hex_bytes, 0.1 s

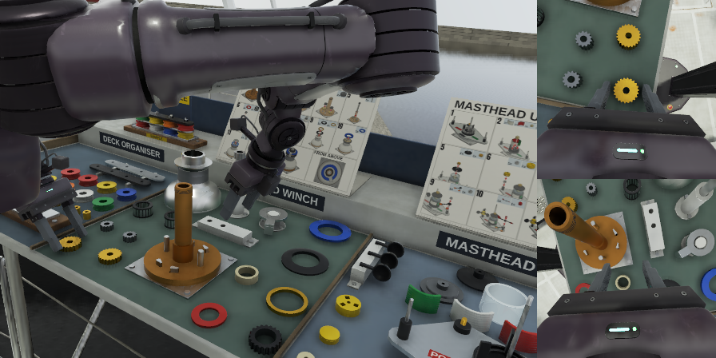R -32 367 763, -34 91 25, 61 0 80, 57. L -387 481 789, 52 83 -21, -38 0 -93, 57. Base. Camera 501, 3 37 93, 100 -8 0

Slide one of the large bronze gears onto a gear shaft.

8008008008008008007C57FB800804800800800B46800800800
